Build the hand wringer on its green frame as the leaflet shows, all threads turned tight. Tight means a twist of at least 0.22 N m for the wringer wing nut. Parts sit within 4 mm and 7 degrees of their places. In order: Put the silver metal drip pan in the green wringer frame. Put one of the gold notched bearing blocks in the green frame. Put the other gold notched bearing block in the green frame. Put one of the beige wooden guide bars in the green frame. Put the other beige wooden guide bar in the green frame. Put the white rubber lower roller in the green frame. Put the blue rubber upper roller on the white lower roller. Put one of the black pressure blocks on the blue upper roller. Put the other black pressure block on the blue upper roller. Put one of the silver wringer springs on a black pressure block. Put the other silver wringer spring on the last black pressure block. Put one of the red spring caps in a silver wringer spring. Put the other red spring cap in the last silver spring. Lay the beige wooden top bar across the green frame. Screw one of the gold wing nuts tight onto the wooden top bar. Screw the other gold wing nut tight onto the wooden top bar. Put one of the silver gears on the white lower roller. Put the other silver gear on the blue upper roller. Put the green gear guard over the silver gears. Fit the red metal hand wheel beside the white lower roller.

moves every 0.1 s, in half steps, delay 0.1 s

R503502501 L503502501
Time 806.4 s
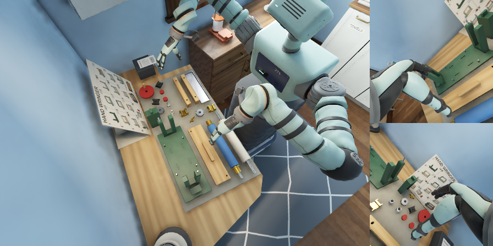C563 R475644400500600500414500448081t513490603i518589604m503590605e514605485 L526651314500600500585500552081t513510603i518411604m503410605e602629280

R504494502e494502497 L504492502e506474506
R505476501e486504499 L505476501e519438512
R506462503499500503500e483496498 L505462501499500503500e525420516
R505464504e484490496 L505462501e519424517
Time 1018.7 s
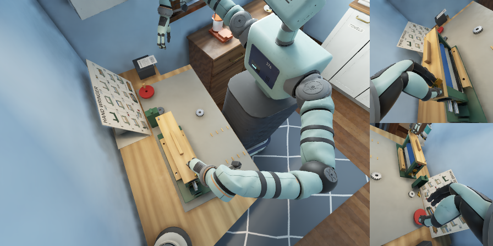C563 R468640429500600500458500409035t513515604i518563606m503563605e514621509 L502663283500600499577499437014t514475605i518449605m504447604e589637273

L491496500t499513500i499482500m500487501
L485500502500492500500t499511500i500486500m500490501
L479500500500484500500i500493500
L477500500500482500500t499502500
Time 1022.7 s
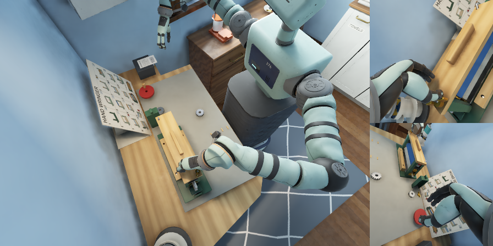C563 R468640429500600500458500409035t513515604i518563606m503563605e514620509 L496662286500600499599500513033t516479604i518434605m504434605e591629273

L520502486t500509501
L515502482t499509501
L509502479t497509500
L501502478t495507500
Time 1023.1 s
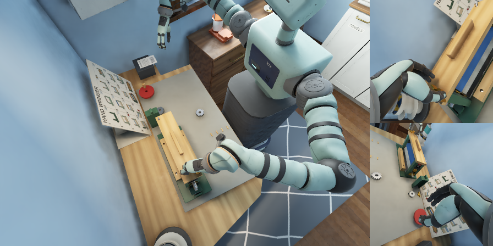C563 R468640429500600500458500409035t513515604i518563606m503563605e514620509 L499662283500600500599500513039t518486605i518434605m504434605e594629272

L498502480t494506500
L493502483t493503500
L488502486t493501499
L482502489t493498499
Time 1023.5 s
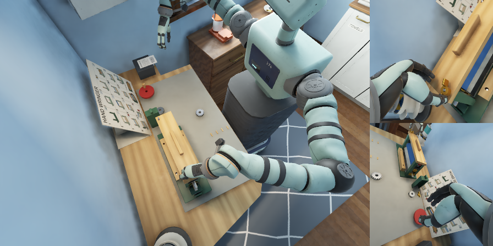C563 R468640429500600500458500409035t513515604i518563606m503563605e514620509 L498662279500600500599500513046t516493605i518434605m504434605e594630272

L481502495t494496499
L483502503t495493500
L484502509t497492500
L486500512t499491500
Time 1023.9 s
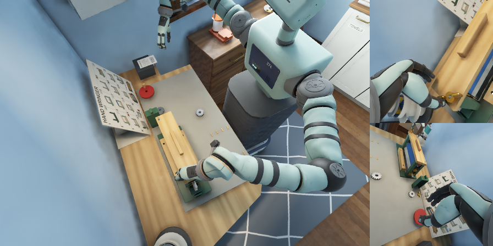C563 R469640428500600500458501409035t513515604i518563606m503563605e514621509 L494662279500600500599500513047t509494604i518434605m504434605e590631273

L488502516t502490500
L494502513t504491500
Lt505491500
Lt506494500
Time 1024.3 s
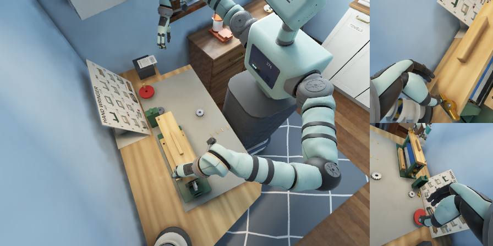C563 R468640428500600500458501409035t513515604i518563606m503563605e514621509 L491662281500600500599500513040t508487604i518434605m504434605e587631274

Lt506495500
Lt506497500
L504502507t505499500
L503502514t505500500
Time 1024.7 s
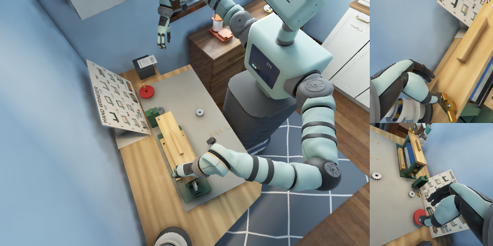C563 R469640428500600500458501409035t513515604i518563606m503563605e514620509 L491662281500600500599500513036t511483604i518434605m504434605e587631274

L505502520t504501500
L510502522t504502500
L514500517t504503500
L519502512t504504500
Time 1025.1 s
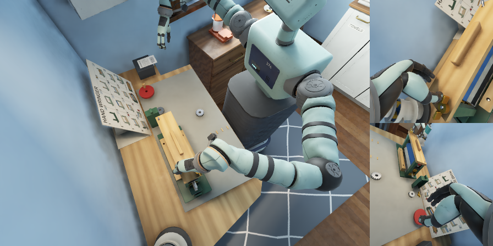C563 R468640428500600500458501409035t513515604i518563606m503563605e514620509 L492662285500600499599500513035t513482604i518434605m504434605e588630273

L521502509t503506501
L523502503t502507501
L523502496t500507501
L521502488t499507500
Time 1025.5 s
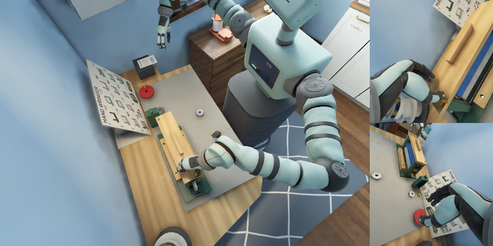C563 R468640429500600500458500409035t513515604i518563606m503563605e514620509 L496662286500600499599500513038t516484604i518434605m504434605e591630273

L516502484t498506500
L512502481t497506500
L507502480t496504500
L501502478t495503500
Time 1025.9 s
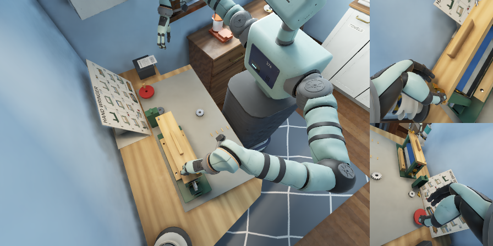C563 R468640429500600500458500409035t513515604i518563606m503563605e514620509 L499662283500600500599500513042t517488604i518434605m504434605e594629272

L496502481t494502500
L490502483
L488502486t494499500
L484502493t494497500
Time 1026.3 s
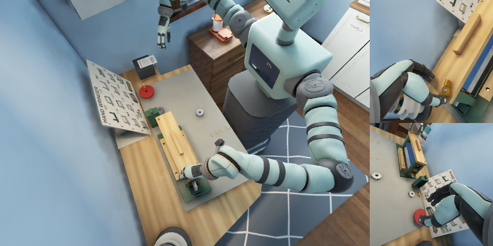C563 R469640429500600500458500409035t513515604i518563606m503563605e514620509 L497662279500600500599500513046t514493605i518434605m504434605e593630272

L480502498500498500500t495495500
L482502501500492500500t497493500
L483502507498486501500t499492500
L488502511501484502500t501491500
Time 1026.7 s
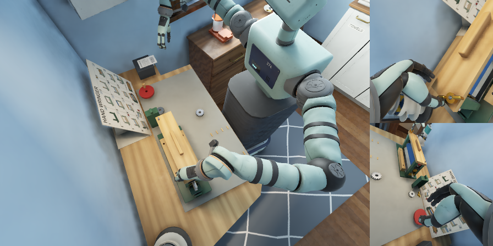C563 R468640428500600500458501409035t513515604i518563606m503563605e514621509 L493663278501600500598499517046t509492605i518434605m504434605e589631273

L493502516501482502500t503491499
L498500520500482500500t504491499
L503500521500482500500t506493499
L511502519500482500500t506496500
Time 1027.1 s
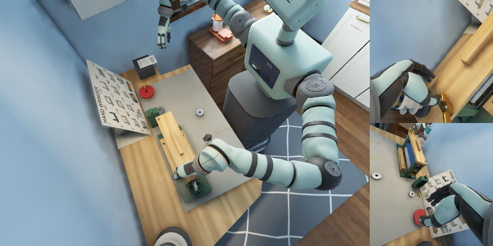C563 R468640428500600501458501409035t513515604i518563606m503563605e514621509 L492663281500600500595500530038t508484604i518434605m504434605e587630274

L516502516500482500500t507499500
L520502511498482501500t506502501
L525502507500482500500t506505501
L526502501500480500500t504507501
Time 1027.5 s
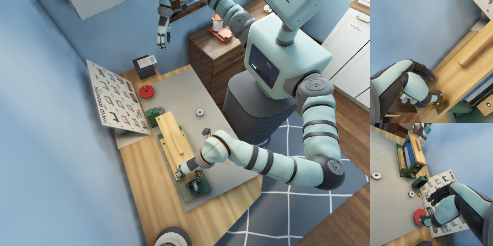C563 R468640429500600500458501409035t513515604i518563606m503563605e514620509 L495662284500600500590500543032t513479603i518434605m504434605e588628274

L524502493500480500500t503509501
L523504487500482500500t500510501
L521504484500484500500t498510501
L516502479500482500500t496509501
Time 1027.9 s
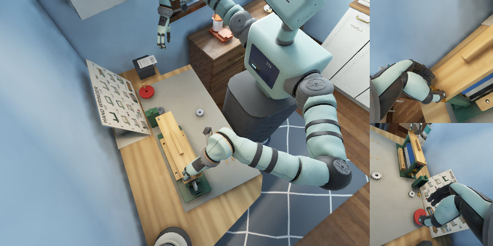C563 R468640429500600500458500409035t513515604i518563606m503563605e514620509 L499663282500600500583500556038t518485604i518434605m504434605e590626273

L511500475500482500500t495507501
L505502476500482500500t494504500
L500502477500482500500t493501500
L495502480500484500500t493498500
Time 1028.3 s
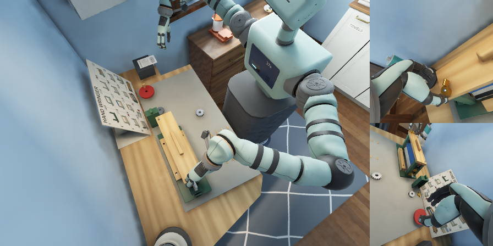C563 R468640429500600500458500409035t513515604i518563606m503563605e514620509 L500663277500600500574500567047t516493605i518434605m504434605e591625273

L490502483500484500500t493496500
L486502487500482500500t495493499
L485502495498482501500t497491499
L485502502498482501500t499489499
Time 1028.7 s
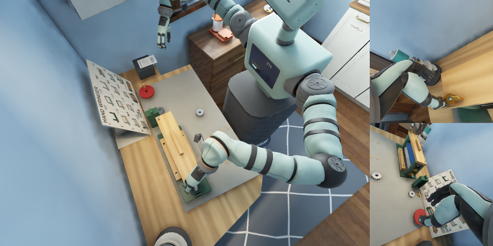C563 R469640429500600500458500409035t513515604i518563606m503563605e514621509 L498663274500600500564500577048t509495604i518434605m504434605e587625274

L489502504500486500500t502489500
L493502504500494500500t504490500
Lt507491500
Lt508493500
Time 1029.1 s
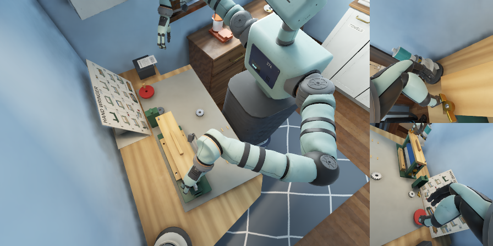C563 R469640428500600500458501409035t513515604i518563606m503563605e514621509 L496663274500600500558500581040t506486604i518434605m504434605e583625276

Lt508495500
Lt508497500
Lt507499500
Lt507500500
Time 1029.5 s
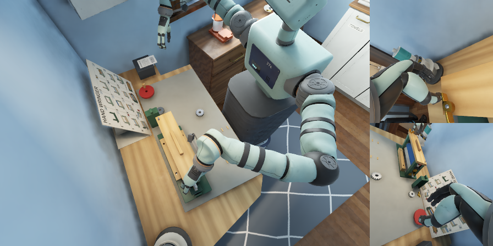C563 R469640428500600500458501409035t513515604i518563606m503563605e514621509 L496663274500600500558500581036t511483604i518434605m504434605e583625276

Lt506501500
Lt506502500
hold
Lt505503501
